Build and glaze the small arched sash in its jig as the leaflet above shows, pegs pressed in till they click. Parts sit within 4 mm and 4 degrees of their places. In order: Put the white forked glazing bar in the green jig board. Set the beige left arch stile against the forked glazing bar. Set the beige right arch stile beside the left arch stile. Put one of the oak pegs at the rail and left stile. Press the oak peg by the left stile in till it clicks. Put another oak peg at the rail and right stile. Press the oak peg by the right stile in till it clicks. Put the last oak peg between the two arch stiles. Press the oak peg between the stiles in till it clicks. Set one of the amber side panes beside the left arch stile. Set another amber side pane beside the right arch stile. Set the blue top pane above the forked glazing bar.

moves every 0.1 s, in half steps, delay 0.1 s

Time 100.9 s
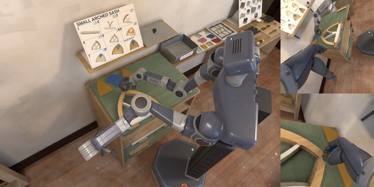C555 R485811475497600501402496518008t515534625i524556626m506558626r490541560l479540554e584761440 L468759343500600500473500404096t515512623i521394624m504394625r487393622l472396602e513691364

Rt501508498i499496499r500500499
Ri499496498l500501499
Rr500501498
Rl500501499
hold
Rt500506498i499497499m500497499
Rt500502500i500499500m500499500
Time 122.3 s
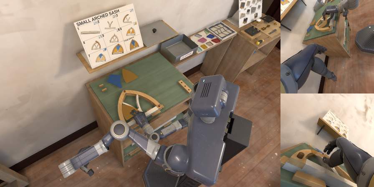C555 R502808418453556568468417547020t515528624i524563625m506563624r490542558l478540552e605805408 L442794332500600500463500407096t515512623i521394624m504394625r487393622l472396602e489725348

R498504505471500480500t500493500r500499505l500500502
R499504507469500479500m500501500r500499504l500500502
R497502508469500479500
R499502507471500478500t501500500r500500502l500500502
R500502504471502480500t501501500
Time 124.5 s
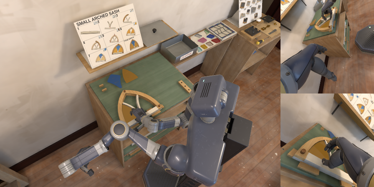C555 R505808413479593531448463577030t515524624i524569625m506569625r490540566l479539559e596805405 L442794332500600500463500407096t515512623i521394624m504394625r487393622l472396602e489725348

R505472541503500503500t500504500i500496500
R509482570507500506500
R510496592512500508500t500502500i499499500m500498499r500500499
R512500602513500510500t501508498i499496499m500495498r500500497l500501498
R513500604514500511500t500501500i500499500m500499500r500500499l500501500
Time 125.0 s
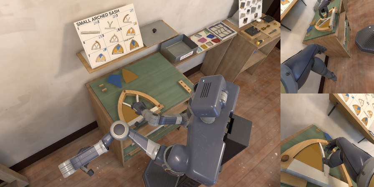C555 R506805428476590536449457574023t515528624i524566625m506565625r490540566l479539559e602805406 L441794332500600500463500407096t515512623i521394624m504394625r487393622l472396602e489725348

R513500604514500511500t500505499i500497499m500498499r500500499l500500499
R511502603513500510500t499496501i500502501m500503501r500500502l500500501
R511502603513500510500
R511502603513500510500r500500501l500500501
R511502603513500510500
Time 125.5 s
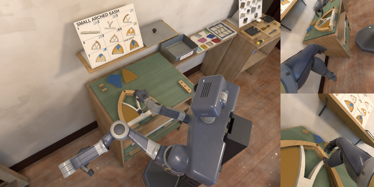C555 R509805457468583546453444568020t515530624i523565625m506564625r490540566l479539559e611804405 L442794332500600500463500407096t515512623i521394624m504394625r487393622l472396602e489725348

R511502604514500511500
R511502604514500511500
R510502601513500510500
R504506597513500510500
R494512590510500509500
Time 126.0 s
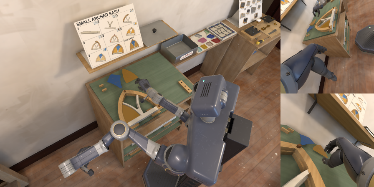C555 R511805485462574556458432561022t515528624i523565626m506565625r490540566l478539559e608805403 L442794332500600500463500407096t515512623i521394624m504394625r487393622l472396602e489725348

R477522567507500506500
R465528544
R465528529e449498508
R472520517
R483512505
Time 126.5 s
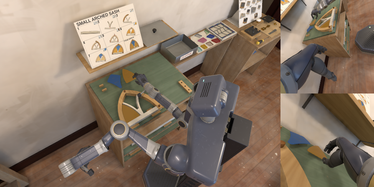C555 R505811503459569560461427557022t515528624i523565626m506565625r490540566l478539559e594805406 L442794332500600500463500407096t515512623i521394624m504394625r487393622l472396602e489725348

hold
hold
hold
hold
R498510505
R494522511
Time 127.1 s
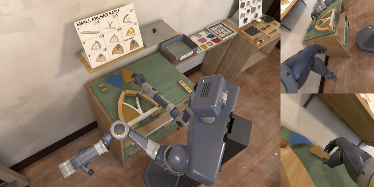C555 R502813504459569560461427557022t515528624i523565626m506565625r490540566l478539559e592804406 L442794332500600500463500407096t515512623i521394624m504394625r487393622l472396602e489725348

R490522513
R490516513
R490510513
R492502512
R494500511
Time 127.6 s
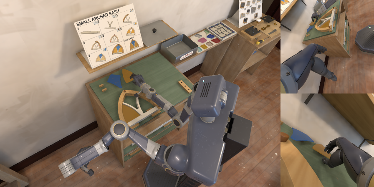C555 R499818507459569560461427557022t515528624i523565626m506565625r490540566l478539559e587803407 L442794332500600500463500407096t515512623i521394624m504394625r487393622l472396602e489725348

R494500511
hold
R501498502t500500501
R503498501
hold
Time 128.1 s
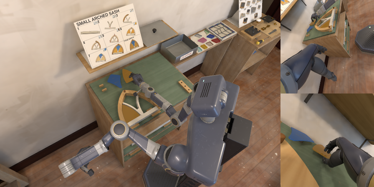C555 R498818509459569560461427557021t515529624i523565626m506565625r490540566l478539559e584803408 L442794332500600500463500407096t515512623i521394624m504394625r487393622l472396602e489725348

Rt500503500i500495500m500496500
Rt500505500i500494500m500495500
Rt500501500i500494500m500495500
Rt500499500i500494500m500495500
Ri500494500m500495500
Ri500494500m500495500
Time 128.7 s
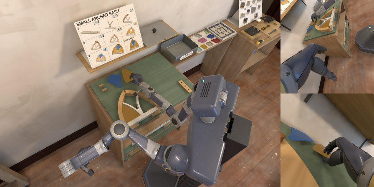C555 R498819510459569560461427557013t515531625i523558626m506559625r490540566l478539559e584803408 L442794332500600500463500407096t515512623i521394624m504394625r487393622l472396602e489725348

Ri500498499m500495500
Rt500506498i500496498m500498499
Rt501510498i499495498m500497498r500500498l501500499
Rt501510498i499495499r500500497l501500498
Rt501510498m499495498r500500497l500500497
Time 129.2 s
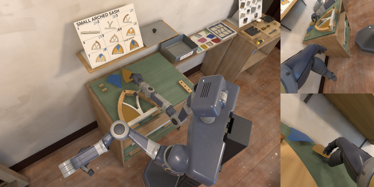C555 R498818510459569560461427557009t515531624i524554625m507556625r490540565l479539559e584803408 L442794332500600500463500407096t515512623i521394624m504394625r487393622l472396602e489725348

Rt501511497i499494498m499495498r500500497
Rt501512497l500500498
hold
Rt501514496i498493497m500494497r500501498l500501498
R500502500t501515495
R500504500
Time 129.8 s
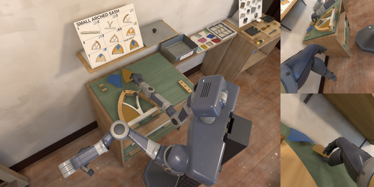C555 R498818509459568560461427556007t515532625i524553625m506556625r490541561l478540555e584803408 L442794332500600500463500407096t515512623i521394624m504394625r487393622l472396602e489725348

Rt501517494i498492497m499493497r500501498l501501499
hold
Rt501519493i498490496m499492496r500501498l500500498
hold
R501498502t502521493i497489495m500491496r499501498l500500499
R500490500500500500500t502522492l500501499
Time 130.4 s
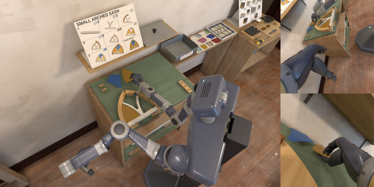C555 R498818509458568560462427556007t515533624i524553625m505555624r490542558l478541552e584803408 L442794332500600500463500407096t515512623i521394624m504394625r487393622l472396602e489725348

R502482499
R502478499503500501500
R504474498506500504500t502518493i498487494m499491495r500500499
R503466497510500507500e497500493
R505460496513500510500t502516494i497486494m500491496l500500499e507502501
